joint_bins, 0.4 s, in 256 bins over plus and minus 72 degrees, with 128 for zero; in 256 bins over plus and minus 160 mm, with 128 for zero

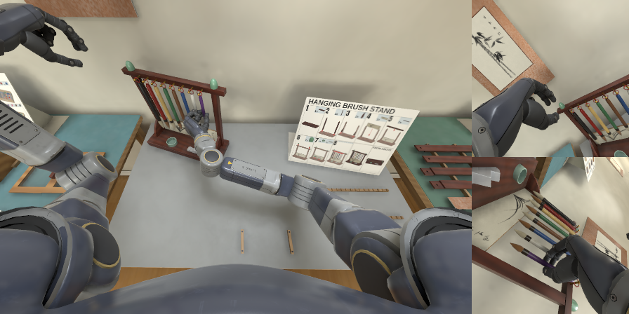R joints -5 40 -69 84 -44 -54 -10, 568 128 248, 96 -27 -4, 27 96 0, 8, tips 15 35 125, 24 58 126, 6 58 125, -10 41 60, -21 40 54. L joints 41 66 5 101 48 -104 -13, 510 380 491, 55 -10 -83, -82 14 -56, 22, tips 15 -28 125, 24 -65 125, 6 -65 126, -10 -40 66, -22 -39 60. Torso joints 567. Base. Head 0 57. Camera 103 2 674, 54 0 -84, 0 -100 0

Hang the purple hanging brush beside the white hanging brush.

129 128 128 127 127 129 129 0 127 128 128 128 128 128 128 129 129 128 128 128 128 128 128 128 128 128 128 128 128 128 59 128 128 128 128 128 128 128 128 128 128 128 128 128 128 128 128 128 128 128 128 128
